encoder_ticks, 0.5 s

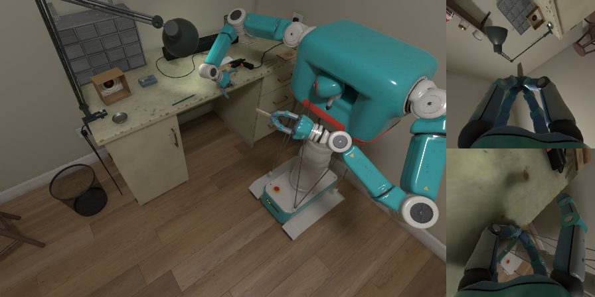R joints 30 85 -56 102 96 -107 -88, 206 -515 760, -74 -7 -67, -27 94 21, 0, tips 0 -8 119, 75 0 121, 0 3 119, -75 0 122. L joints 39 39 -48 134 8 -28 50, 401 -14 994, 48 -87 7, -4 -10 -99, 3, tips 0 8 123, 5 0 122, 0 -9 123, -5 0 123. Torso joints 355. Camera 881 372 1540, -37 -52 -77, -82 57 1
2394,3021,1414,3206,3142,835,1049,0,0,-8,119,75,0,121,0,3,119,-75,0,122,2492,2493,1500,3570,2135,1730,2621,3,0,8,123,5,0,122,0,-9,123,-5,0,123,355

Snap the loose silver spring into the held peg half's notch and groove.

2392,3053,1437,3255,3171,858,1085,0,0,-8,119,75,0,122,0,1,118,-74,0,122,2493,2492,1500,3570,2135,1730,2621,0,0,-15,106,-25,-4,95,1,28,89,30,-3,88,355
